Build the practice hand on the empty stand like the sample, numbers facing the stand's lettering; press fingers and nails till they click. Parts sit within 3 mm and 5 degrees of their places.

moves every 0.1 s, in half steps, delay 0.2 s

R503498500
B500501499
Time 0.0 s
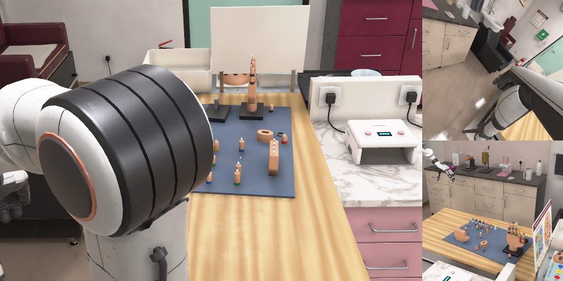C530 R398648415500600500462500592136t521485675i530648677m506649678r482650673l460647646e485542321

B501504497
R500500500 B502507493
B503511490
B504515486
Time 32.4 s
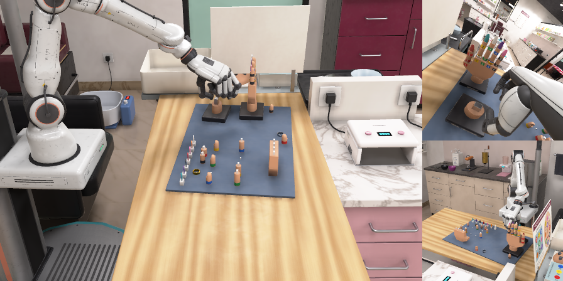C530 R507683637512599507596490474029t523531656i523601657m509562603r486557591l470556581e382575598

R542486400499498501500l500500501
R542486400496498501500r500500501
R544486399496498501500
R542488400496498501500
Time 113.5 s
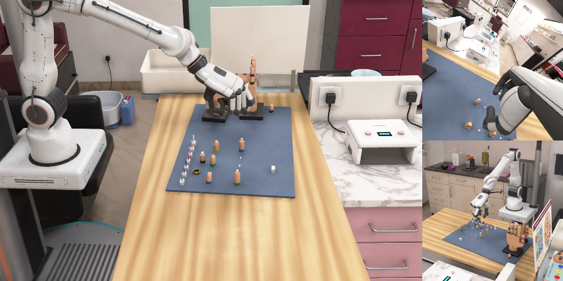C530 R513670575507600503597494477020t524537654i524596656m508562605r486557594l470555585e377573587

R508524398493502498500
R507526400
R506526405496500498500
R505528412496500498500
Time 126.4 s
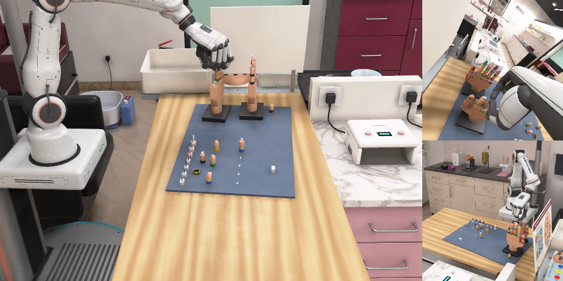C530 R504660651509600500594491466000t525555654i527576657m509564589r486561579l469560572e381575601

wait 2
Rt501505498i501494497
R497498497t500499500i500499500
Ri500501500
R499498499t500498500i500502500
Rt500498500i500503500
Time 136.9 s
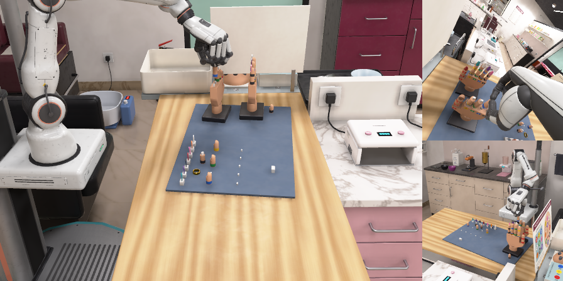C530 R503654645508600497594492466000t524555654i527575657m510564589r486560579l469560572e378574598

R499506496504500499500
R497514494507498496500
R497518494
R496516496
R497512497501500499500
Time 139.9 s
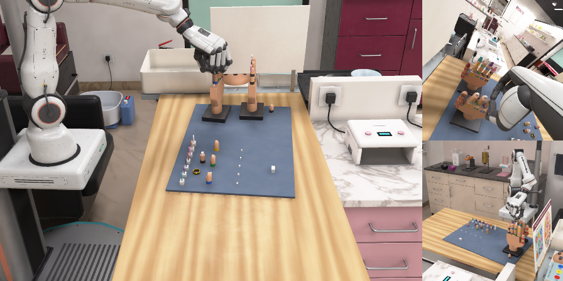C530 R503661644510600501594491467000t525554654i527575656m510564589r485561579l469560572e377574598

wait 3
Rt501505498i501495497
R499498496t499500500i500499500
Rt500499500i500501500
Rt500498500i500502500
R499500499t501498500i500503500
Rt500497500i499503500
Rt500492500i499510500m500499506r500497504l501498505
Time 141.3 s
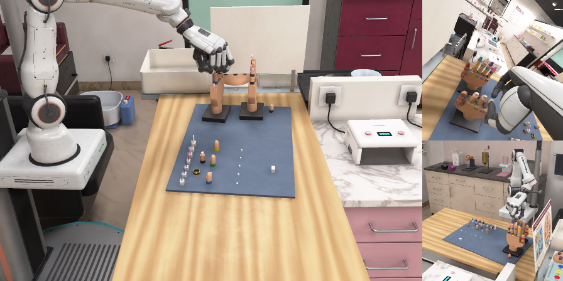C530 R503661644510600501594491467007t525545654i526586656m510562595r486558583l469558575e377574598

Rm500500503r500500503l501500502
Rm500500503r500500503l501500502
Rr500500503l501500502
R499492499m500501502r500500503l500500502
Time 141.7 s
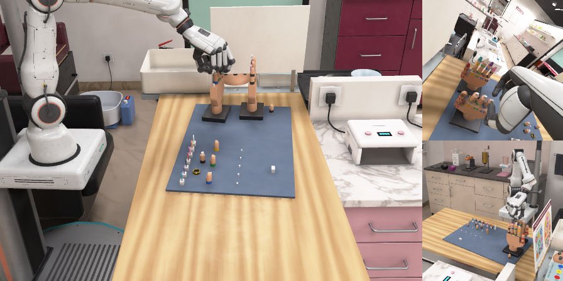C530 R503661644510600501594491467010t524544655i525589657m509561602r486556590l469557581e377574598

R499486499l500499502
R496484490500502500500l501499501
R494490476500508500500
R492498456500512500500
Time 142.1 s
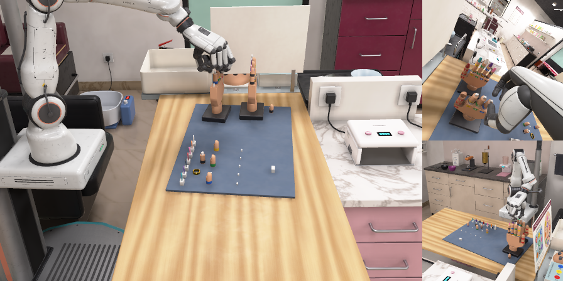C530 R503659644510600501594491467010t524544655i525590657m509562605r486557593l469556584e377574597

R489506437499516501500
R487514420499522501500
R484520407499526501500
R483524400499528501500
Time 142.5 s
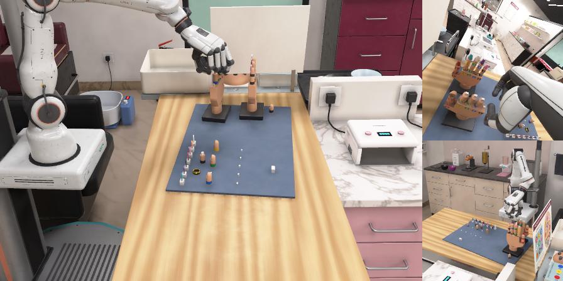C530 R501659636510600500591491459010t524544655i525590657m509562605r486557594l470556584e374573595

R483526397499530501500
R484528399499532501500
R484530399496534501500
R484532399496532501500
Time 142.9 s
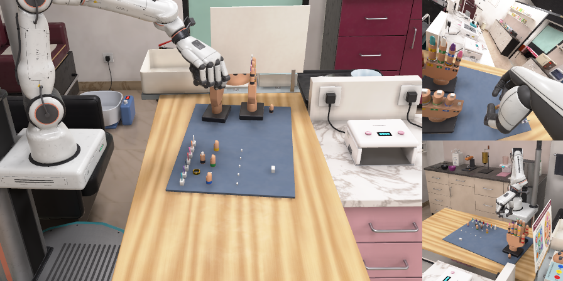C530 R498664615508600498581492441010t524544655i525590657m509562605r486557594l470556584e371573592

R484534401497532503500
R483536400497532503500
R484538404496532501500
R484540407497530500500
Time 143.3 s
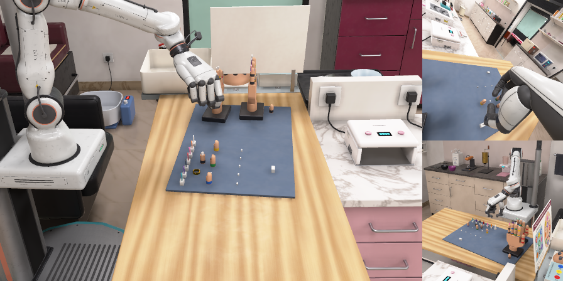C530 R494671593506600496564493423010t524544655i525590657m509562605r486557594l470556584e371573591

R486542413499526501500
R488544427497522503500
R492542446496518501500
R495534464497514500500
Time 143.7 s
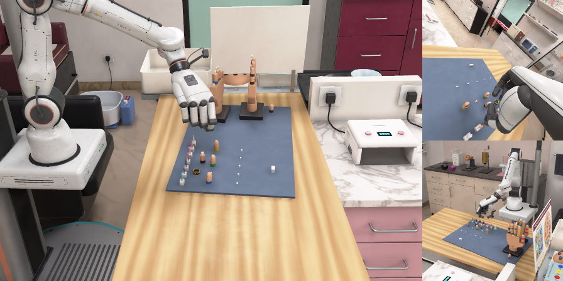C530 R491680573504600495546494412010t524544655i525590657m509562605r486557594l470556584e375573591

R498524483
R499514493497504500500
R497506497
hold
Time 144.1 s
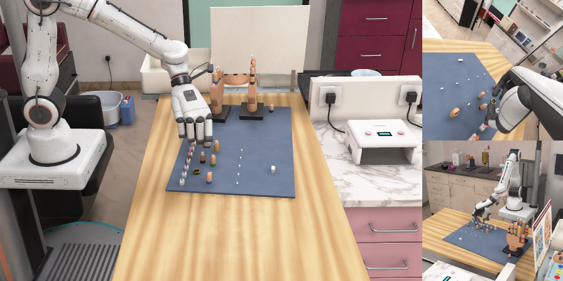C530 R489688565503600494537493407010t524544655i525590657m509562605r486557594l470556584e380574590

hold
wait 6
R499500501
hold
hold
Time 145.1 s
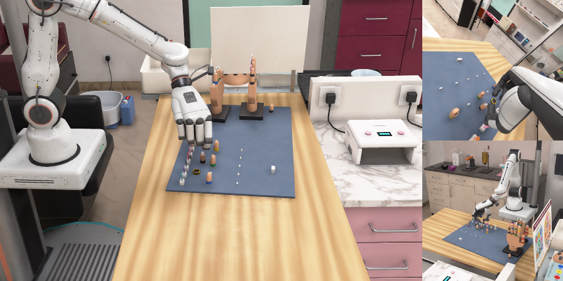C530 R489689564503600493536492407010t524544655i525590657m509562605r486557594l470556584e381574591

R500498500
hold
Rt500503500i500497500
R499500499501498499500t500502499i500498499
R499502499501494499500t501505498i501495498m500500497r500501497l500500498
R499504499500492500500t500500499i500499500m499500500r500501500l500500501
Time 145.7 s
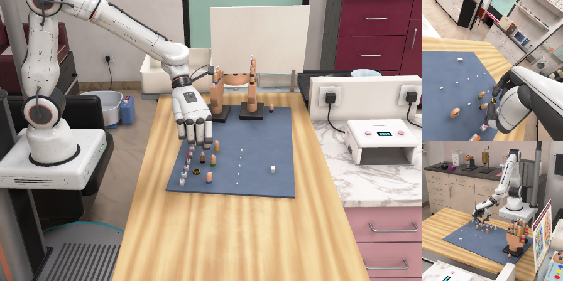C530 R489689565503600493536492407009t524545655i525589657m509562605r486557594l470556584e382574591

R499504499500492500500t501503499i501496499m500500499r500500499l500500499
R499504499500492500500t500499501i500500501m500500502r500500502l500500501
R499502499500492500500t500502500i500497499m500500501r499500500l500500499
R499504499500494500500t499499501i499501501m500500502r500500501l500500501
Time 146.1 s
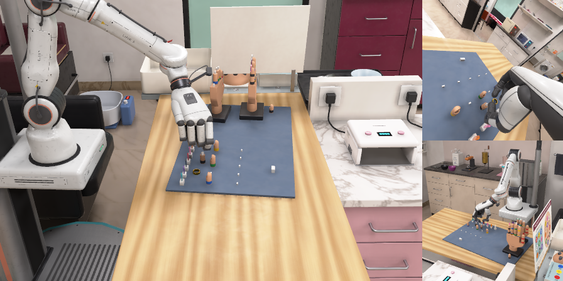C530 R489690564503600493541493409004t525548653i525586656m509562604r486557593l470556584e380574590

R497506500500494500500t500499501
R497514500
R499520499
R499524499
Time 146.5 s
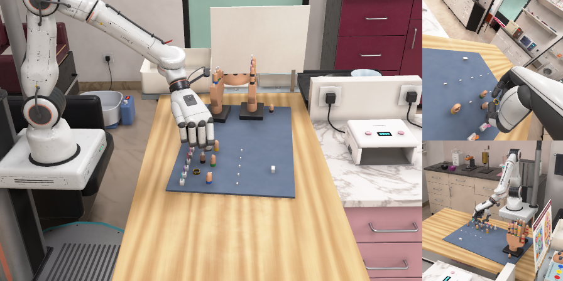C530 R489691564503600494546493411004t524548654i525586657m509561605r486557594l469556585e380574590

R499520499
R500514500
R500508500
R497504500
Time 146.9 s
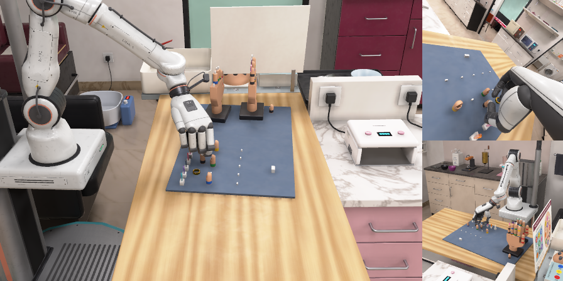C530 R489696564503600494546493411005t525548655i525586657m509561606r486557594l469556585e382574590

hold
hold
hold
Rt500503500i501497500
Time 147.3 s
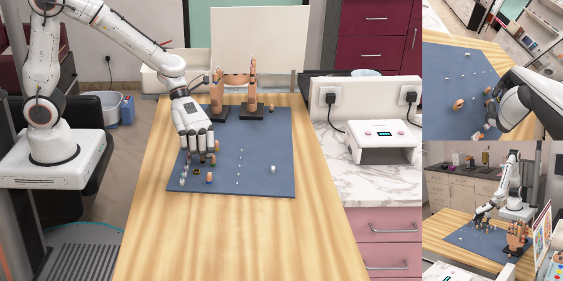C530 R489697564503600494546493412005t525548655i525586657m509561606r486557594l469556585e383575590

Rt500505500i501495500
Rt500505500i501495500
Rt500504500i500495500
Rt500503500i500495500
Rt499503500i500495500
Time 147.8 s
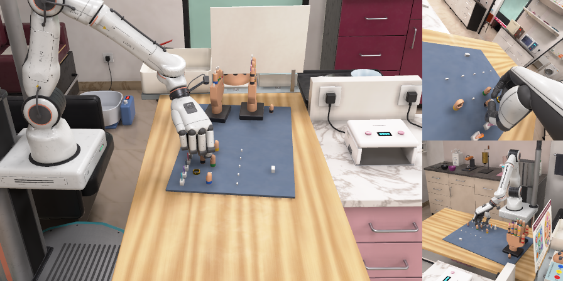C530 R489697564503600494546493411000t525552655i526582657m509561606r486557594l469556585e383575590

Rt500504500i501494500
Rt500501498i500498498m500500499
Rt501505496i501494495m500500496r500500497l501500497
Rt502509494i502491493m500499495r500500496l501501496
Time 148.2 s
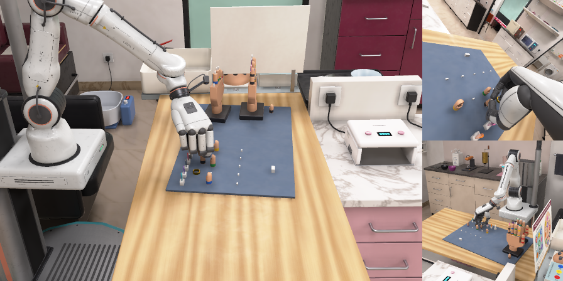C530 R489697564503600494546493411000t524555655i526578658m509561606r486557594l469556585e383575590

R500498500t502510495i502491495m500500495r500500496
R500490500m500500495r500500496l501501496
R499482501500498500500m500500495r500500496
R498468507501494499500m500500496r500501496l501501497
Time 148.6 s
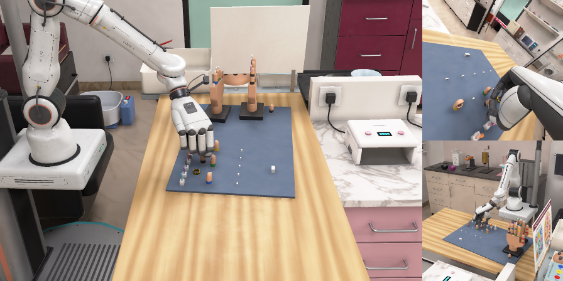C530 R489697564503600494546493411000t525555653i527576656m509561600r486557590l470556581e383575590

R502456517500492500500m500500496r500501496l500501497
R505446536500488500500m500500496r500501496l500501497
R507444556500482500500m500501496r499501496l500501497
R509442570500478500500
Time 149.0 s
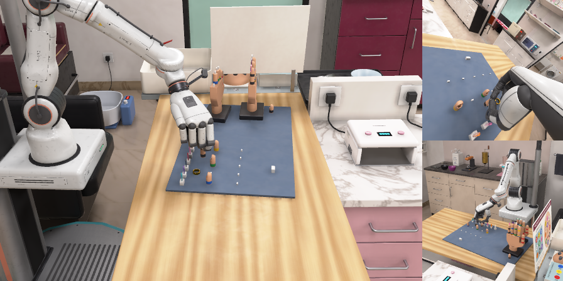C530 R490691566504600494549493413000t525555654i527576656m509561595r486558585l470558577e379574590

R510446580501476501500m500502498r499502498l500501498
R511450584501474501500
R512452588503474500500
R512454588503474500500m500501499r500502499l500500499
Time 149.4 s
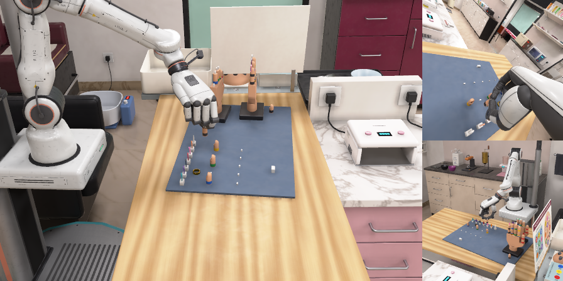C530 R492679581505600494562492422000t525555654i527576656m509563590r486559581l469559573e372573591

R512456588503472500500
R514458590503472500500
R513460593503472500500
R513462593503474500500
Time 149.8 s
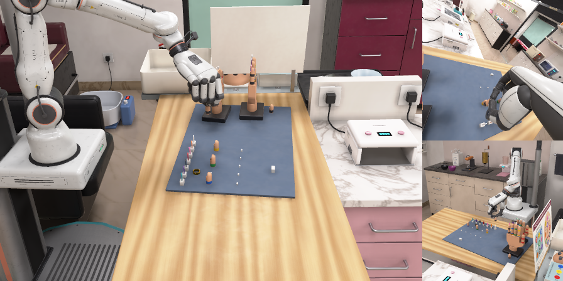C530 R495669600506600495576492436000t525555654i527576656m509564589r486561580l469559572e369573591

R512464591503474500500
R512468586501476499500
R511474579501480499500
R509480567503484500500
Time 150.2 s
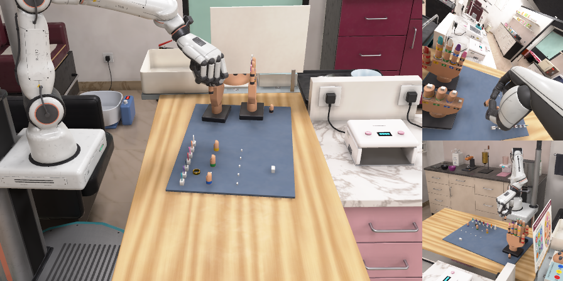C530 R498661621507600496587492452000t525555654i527576656m509564589r486561580l469559572e371573593

R507484553503486500500
R505492533503490500500
R502496517503494500500
R500500506
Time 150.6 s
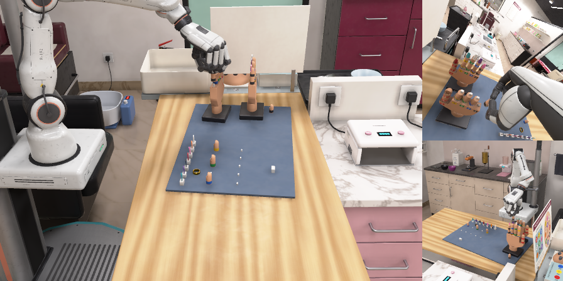C530 R501656636507600496593492464000t525555654i527576656m509564589r486561580l469559572e374573595

R500498500
hold
hold
hold
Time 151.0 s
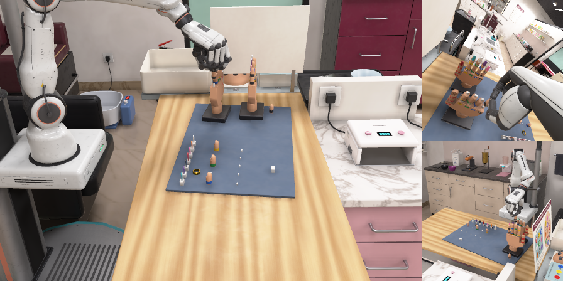C530 R501656639507600498594493466000t525555654i527576656m509564589r486561580l469559572e375573596

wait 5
R497498497
hold
hold
hold
R497508497503498500500
R496516496
R496518496503498500500
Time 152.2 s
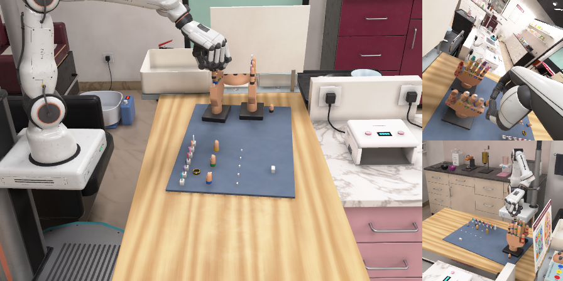C530 R501656639507600498594493466000t525555654i527576656m509564589r486561580l469559572e375573596

R499516499
R499512499
R499508499
R497506497
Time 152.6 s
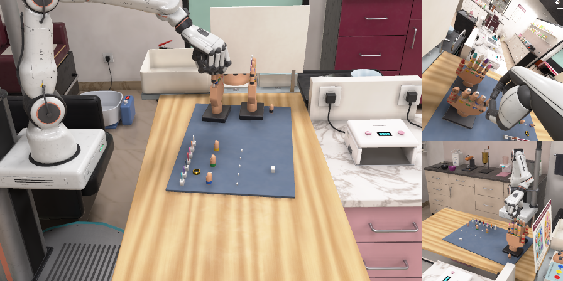C530 R501660638507600500594493467000t525555654i527576656m509564589r486561580l469559572e375573595

R497506497
R497506497501500499500
R499506496
hold
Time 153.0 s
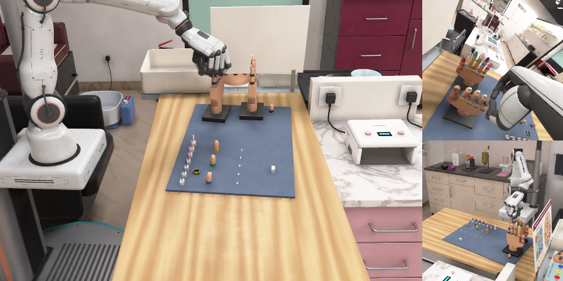C530 R501661638507600500594493467000t525555653i527576656m509564589r486561580l469559572e375573596

R499504499501500501500
Rt502510495i501491496
hold
R497506497
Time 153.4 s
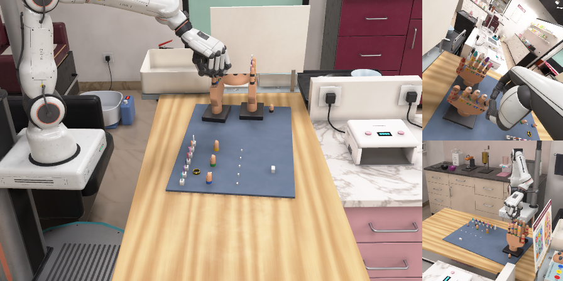C530 R501662638507600501594493467000t525555653i527576656m509564589r486561580l469559572e375573595

R497512494503500500500
R496522493504502499500
R495532491507502499500
R495536491507500499500
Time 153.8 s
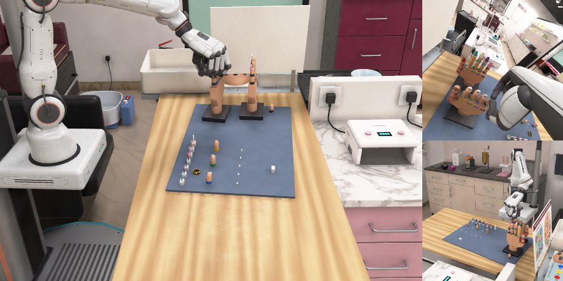C530 R501662638508600502594493468000t525555653i526576656m509564589r486561580l469559572e374573595

R496530493t501510496
R497526497
R497518497
R497510497
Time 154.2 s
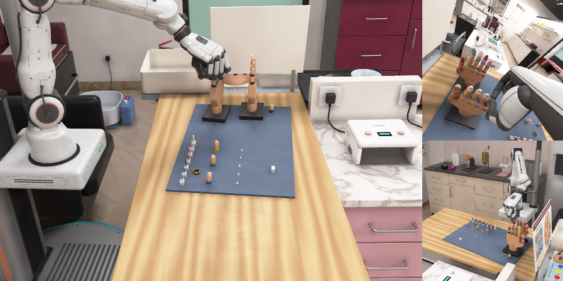C530 R501664637510599507594493467000t525555652i527576655m509564589r486561580l469559572e373573594

R499502499497500503500
R500498503494500503500
R501496507491500502500
R500496508489500502500
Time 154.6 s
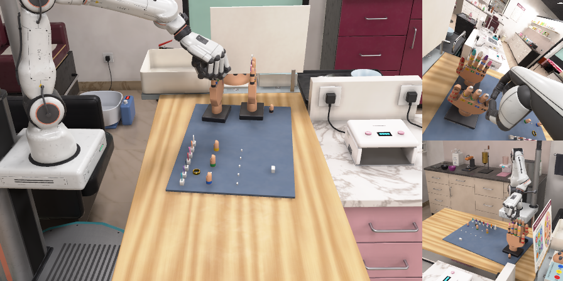C530 R500664637509599506594494467000t525555653i526576655m509564589r486561580l469559572e373573594

Ri502490495
R500498500
hold
hold
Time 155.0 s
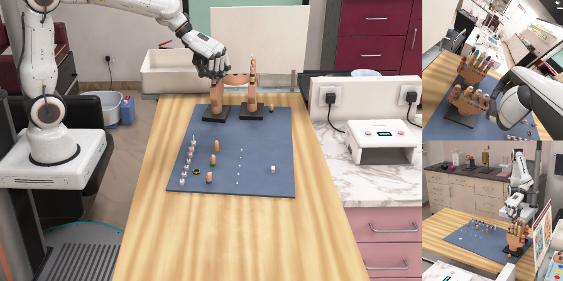C530 R501663638507600499594493467000t525555654i526576656m509564589r486561580l469559572e375574596

Rt501508497i501493496
Rt500503499i500497499
Rt500499500i500501500
Rt500499500
Rt500498500i500502500
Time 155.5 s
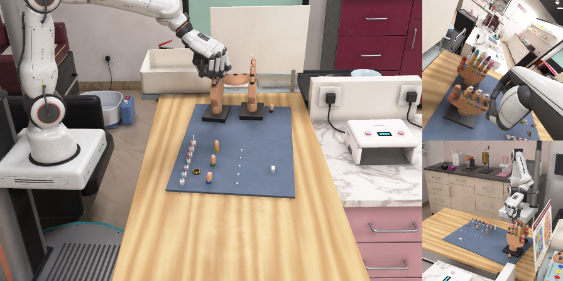C530 R501663638507600499594493467000t525555654i526576656m509564589r486561580l469559572e375574596

Rt500498500i500502500
Rt500494500i499507500m500499502r500499502l500499502
Rt500492500i498511500m500499508r500500505
Rt500495500i499507500m500499508r500497508l501497507
Rm499500509r500499504l501499504
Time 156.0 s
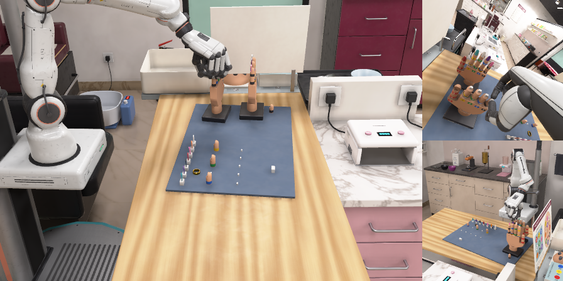C530 R501663638507600499594493467000t524551654i526581656m509564589r486561580l468559573e375574596

Rm499499508r500496506l501498507
Rm500500503r500497505l501499506
R499496499t500500501m500500503l501499505
R499490499m500500503r500500503
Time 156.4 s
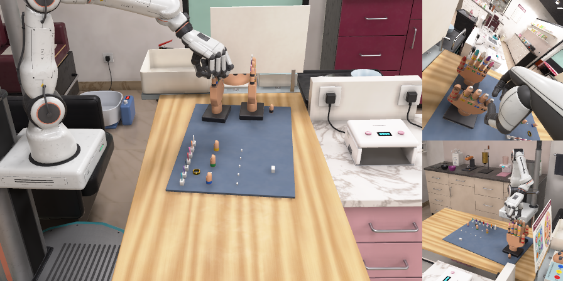C530 R501663638507600499594493467008t524546654i525588656m509562601r486558588l469556579e375574596

R496484496r500501502
R494486484499500501500
R490492468m500500501
R486502448497498500500
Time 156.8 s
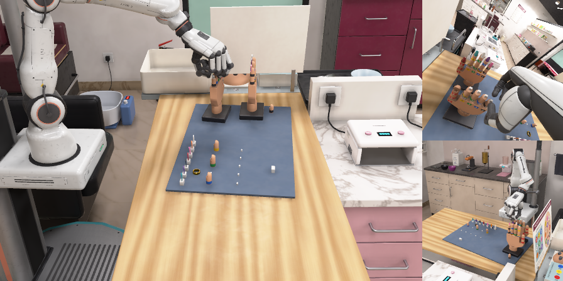C530 R501662638507600499594493468008t524546655i525588656m509562605r486556593l470555584e375573596

R481508431494496500500
R475516418493496501500
R472522409493496501500
R472524406492496500500
